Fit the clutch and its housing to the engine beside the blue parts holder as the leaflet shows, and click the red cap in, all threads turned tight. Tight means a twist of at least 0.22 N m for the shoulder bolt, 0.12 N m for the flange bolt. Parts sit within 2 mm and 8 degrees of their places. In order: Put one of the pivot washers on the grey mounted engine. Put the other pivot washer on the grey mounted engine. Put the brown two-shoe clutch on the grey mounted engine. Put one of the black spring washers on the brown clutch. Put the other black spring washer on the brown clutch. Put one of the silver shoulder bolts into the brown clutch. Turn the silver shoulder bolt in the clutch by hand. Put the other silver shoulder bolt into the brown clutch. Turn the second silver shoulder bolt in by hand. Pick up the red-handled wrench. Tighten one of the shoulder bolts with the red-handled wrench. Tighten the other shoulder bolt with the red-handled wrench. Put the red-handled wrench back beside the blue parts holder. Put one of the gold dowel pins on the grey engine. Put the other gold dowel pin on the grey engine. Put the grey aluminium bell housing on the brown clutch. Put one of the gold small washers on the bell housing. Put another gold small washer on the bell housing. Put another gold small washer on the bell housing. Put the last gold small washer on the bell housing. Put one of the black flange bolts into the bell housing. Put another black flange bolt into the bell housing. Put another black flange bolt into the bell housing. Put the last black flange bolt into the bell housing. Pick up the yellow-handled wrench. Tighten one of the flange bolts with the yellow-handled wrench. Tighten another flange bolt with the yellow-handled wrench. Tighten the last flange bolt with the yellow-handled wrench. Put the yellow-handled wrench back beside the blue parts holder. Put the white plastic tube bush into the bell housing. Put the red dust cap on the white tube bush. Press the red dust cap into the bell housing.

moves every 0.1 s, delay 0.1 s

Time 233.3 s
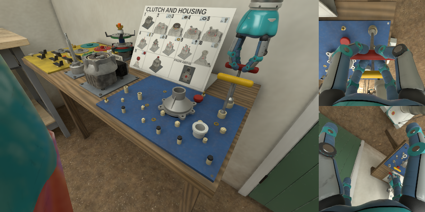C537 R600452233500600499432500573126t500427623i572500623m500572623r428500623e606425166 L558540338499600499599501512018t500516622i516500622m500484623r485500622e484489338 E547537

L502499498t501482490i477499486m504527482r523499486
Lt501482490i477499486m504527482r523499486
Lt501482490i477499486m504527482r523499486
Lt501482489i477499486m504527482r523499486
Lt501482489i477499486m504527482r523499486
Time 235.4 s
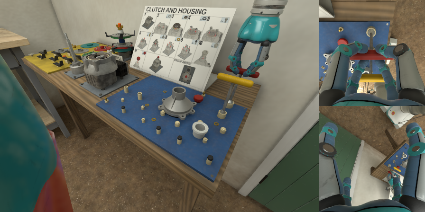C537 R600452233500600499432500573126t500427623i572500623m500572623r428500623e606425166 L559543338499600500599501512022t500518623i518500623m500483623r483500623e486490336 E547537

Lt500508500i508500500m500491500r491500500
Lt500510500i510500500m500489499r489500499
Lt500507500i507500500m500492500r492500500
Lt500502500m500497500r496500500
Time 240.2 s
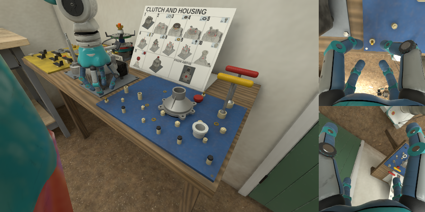C537 R600452233500600499432500573126t500427623i572500623m500572623r428500623e606425166 L456560344500600500598500518039t500526623i527500623m500474623r473500623e398463331 E547537

Lt500491496i486500494m500514494r514500494
Lt500498500i498500500m500503500r503500500
Lt500493497i489500495m500511495r512500495
Lt500483490i476500484m500524484r524500484
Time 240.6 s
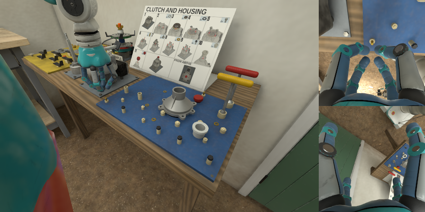C537 R600452233500600499432500573126t500427623i572500623m500572623r428500623e606425166 L456560344500600500598500518015t500515621i514500620m500487620r486500621e398463331 E547537

Lt500499500i498500499m500503499r503500499
L500502500t500494497i490500495m500511494r510500494
L500508500t500508505i510500506m500491505r490500506
L500514500
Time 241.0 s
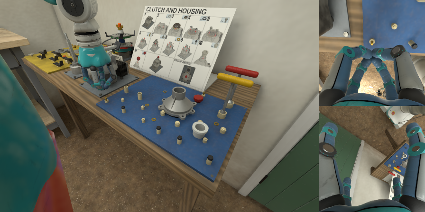C537 R600452233500600499432500573126t500427623i572500623m500572623r428500623e606425166 L456560344500600500598500518004t500509619i507500618m500493618r493500618e398464331 E547537

L500519499
L500518499
L500513500m500498501
L500506500
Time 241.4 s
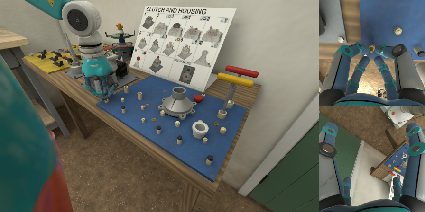C537 R600452233500600499432500573126t500427623i572500623m500572623r428500623e606425166 L456568344500600500598500518018t500516623i516500623m500485622r485500623e399470332 E547537

hold
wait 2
Lt500495500i496500500m500505500r505500500
hold
Lt500494500i495500500m500505500r506500500
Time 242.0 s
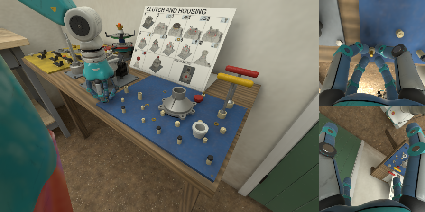C537 R600452233500600499432500573126t500427623i572500623m500572623r428500623e606425166 L456570344500600500598500518017t500515623i516500623m500485623r485500623e399472333 E547537

Lt500495500i495500500m500505500r506500500
Lt500495500i495500500m500505500r506500500
Lt500495500i495500500m500506500r506500500
Li495500500m500504500r506500499
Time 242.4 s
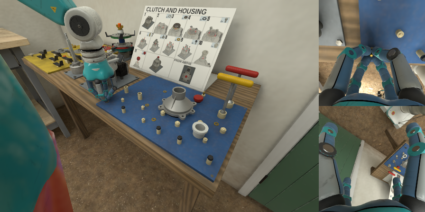C537 R600452233500600499432500573126t500427623i572500623m500572623r428500623e606425166 L456570344500600500598500518005t500508624i510500623m500490624r491500624e399472333 E547537

Lt500497498i497500498m500504497r505500497
Lt500494496i492500495m500510494r510500494
Lt500492495i489500493m500512492r512500492
Lm500511494
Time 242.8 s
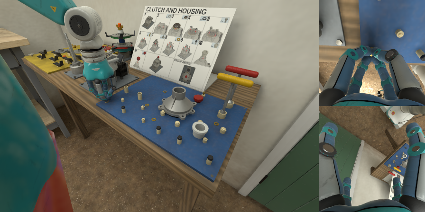C537 R600452233500600499432500573126t500427623i572500623m500572623r428500623e606425166 L456570344500600500598500518002t500507624i509500623m500492624r493500624e399472333 E547537

hold
Lr511500494
hold
hold
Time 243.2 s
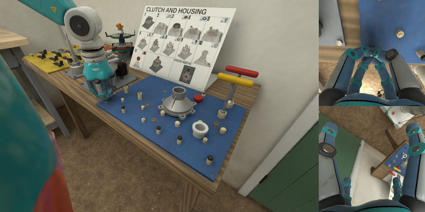C537 R600452233500600499432500573126t500427623i572500623m500572623r428500623e606425166 L456570344500600500598500518001t500507623i508500623m500492623r494500623e399472333 E547537

L500496500
L500492500
L499488500
L498484501
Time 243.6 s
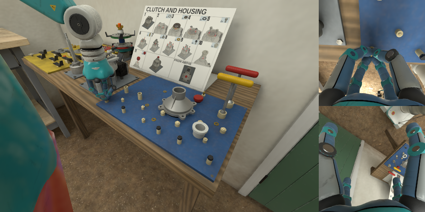C537 R600452233500600499432500573126t500427623i572500623m500572623r428500623e606425166 L456568344500600500598500518001t500507623i508500623m500492623r493500624e399471332 E547537

L495476505
L491468511
L486462518500499501500
L482460522
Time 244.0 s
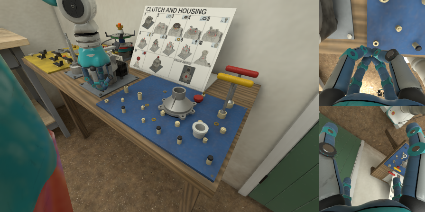C537 R600452233500600499432501573126t500427623i572500623m500572623r428500623e606425166 L454559347500600500598500518001t500507623i508500623m500492623r493500624e398462330 E547537

L482465521500499500500
L485473518
L487478516500499500500
L486479516
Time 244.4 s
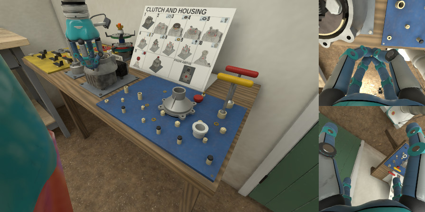C537 R600452233500600499432500573126t500427623i572500623m500572623r428500623e606425166 L447545356500600500598500519001t500507623i508500623m500492623r493500624e397448325 E547537

L483478519
L481478522500499500500
L482487521
L486498517
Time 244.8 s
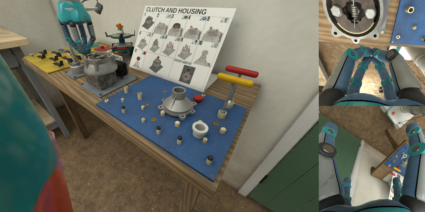C537 R600452233500600499432500573126t500427623i572500623m500572623r428500623e606425166 L440536364500600500598500520001t500507623i508500623m500492623r493500624e397442321 E547537

L492506510
L496509504500499501500
L498507501
L499504500
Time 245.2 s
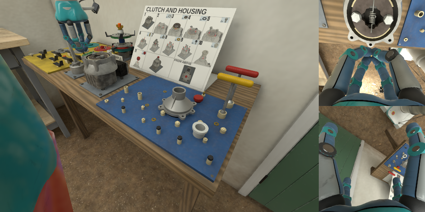C537 R600452233500600499432500573126t500427623i572500623m500572623r428500623e606425166 L436538369500600500598500521001t500507623i508500623m500492623r493500624e397444322 E547537

hold
hold
hold
L499505500500500499500
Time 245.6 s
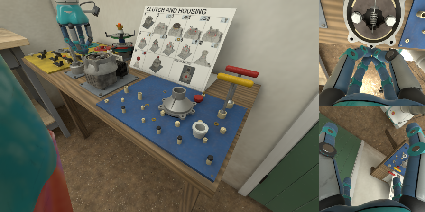C537 R600452233500600499432500573126t500427623i572500623m500572623r428500623e606425166 L436539369499600500598501521001t500507623i508500623m500492623r493500624e397445323 E547537

L499511500
L499511500
L500508500
hold
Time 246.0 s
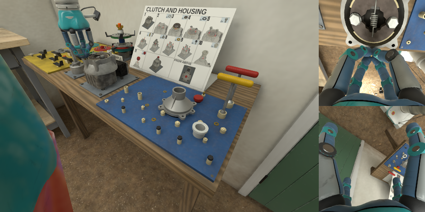C537 R600452233500600499432500573126t500427623i572500623m500572623r428500623e606425166 L436543369500600500598500521001t500507623i508500623m500492623r493500624e397447324 E547537

hold
Lt500494496i492500495m500509495r509500495
Lt500495497i493500496m500507496r508500496
Lt500496498i495500497m500506497r506500497
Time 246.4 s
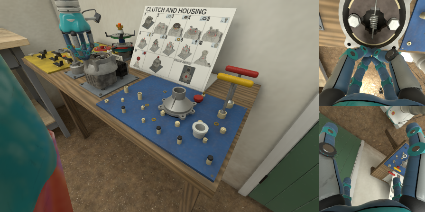C537 R600452233500600499432500573126t500427623i572500623m500572623r428500623e606425166 L436544369500600500598500522001t500507623i508500623m500492623r493500624e397448324 E547537

Lt500498499i498500499m500502499r502500499
Lt500501500i501500500m500499500r499500500
Lt500502500i502500500m500498500r498500500
Lt500503500i503500500m500497500r497500500
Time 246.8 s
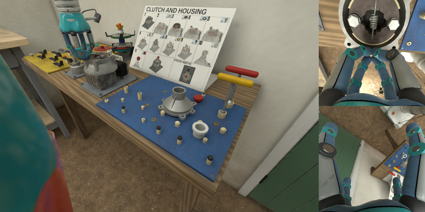C537 R600452233500600499432500573126t500427623i572500623m500572623r428500623e606425166 L436544369500600500598500521004t500508623i509500623m500491624r492500624e397448324 E547537

Lt500504500i504500500m500496500r496500500
Lt500506500i505500500m500495500r494500500
Lt500504500i503500500m500497500r495500499
hold
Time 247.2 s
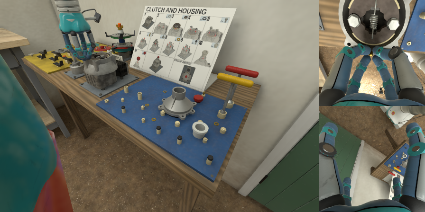C537 R600452233500600499432500573126t500427623i572500623m500572623r428500623e606425166 L436544369500600500598500521012t500512623i513500623m500487623r488500624e397448324 E547537

hold
hold
hold
L499496500t500502500i502500500m500498500r499500500
L499492500
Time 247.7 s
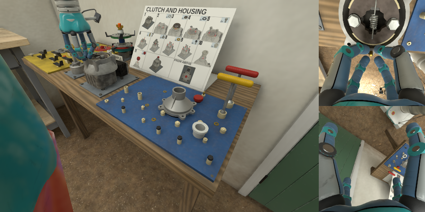C537 R600452233500600499432500573126t500427623i572500623m500572623r428500623e606425166 L436544369500600500598500521016t500514623i514500623m500486624r485500623e397448324 E547537

L501488499r499500500
L504487498
L513487498
L525490496
